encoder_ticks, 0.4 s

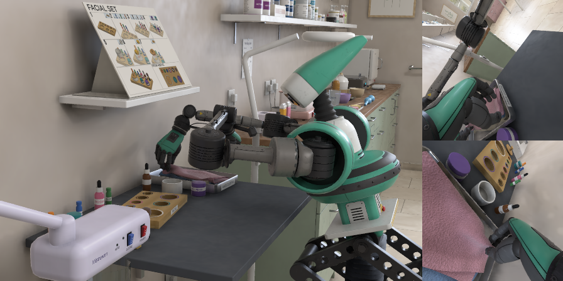R joints 103 32 -74 59 -88 71 114, 727 -184 837, 30 -23 -93, 15 97 -20, 3, tips 15 35 125, 21 52 126, 4 53 126, -12 47 122, -27 49 109. L joints 112 28 -82 111 90 -55 -16, 467 -107 901, 30 -9 -95, 11 99 -6, 30, tips 15 -24 125, 21 -70 126, 4 -69 126, -13 -70 122, -28 -72 109. Torso joints 112. Base. Camera -192 1761 1343, 35 -92 -18, -93 -36 2
3221,2413,1212,2716,1052,2861,3350,3,15,35,125,21,52,126,4,53,126,-12,47,122,-27,49,109,3327,2367,1119,3310,3075,1422,1864,30,15,-24,125,21,-70,126,4,-69,126,-13,-70,122,-28,-72,109,112,0,0,2048

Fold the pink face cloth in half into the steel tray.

3239,2414,1190,2724,1022,2884,3376,0,19,71,108,19,31,116,4,42,121,-12,47,122,-28,49,109,3327,2367,1119,3310,3075,1422,1864,31,15,-23,124,21,-70,126,4,-69,126,-13,-69,122,-28,-71,109,112,0,0,2048
